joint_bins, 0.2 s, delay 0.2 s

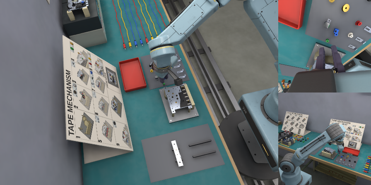R joints -114 -49 -117 105 -70 71 49, 510 -212 52, 0 0 -100, -78 -63 0, 17. Torso joints 379. Camera 622 276 791, 0 -52 -85, -97 19 -12

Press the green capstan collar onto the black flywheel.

127 127 127 128 127 127 129 59 128
